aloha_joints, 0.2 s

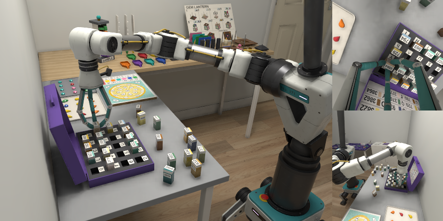R joints 124 42 -87 77 99 -101 -49, 769 -303 67, 0 5 -100, 8 100 5, 17, tips 0 -13 199, 14 8 199, -14 8 199. Torso joints 109. Base. Camera 947 534 594, -42 -76 -49, -88 47 3
[2.159, 0.738, -1.520, 1.349, 1.721, -1.767, -0.858, 0.10, 0.000, -0.013, 0.199, 0.014, 0.008, 0.199, -0.014, 0.008, 0.199, 0.109, 0.000, 0.000, 0.000]

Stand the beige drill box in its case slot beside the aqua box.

[2.156, 0.746, -1.551, 1.364, 1.727, -1.734, -0.855, 0.01, 0.000, -0.006, 0.197, 0.000, 0.003, 0.194, 0.001, 0.002, 0.194, 0.109, 0.000, 0.000, 0.000]
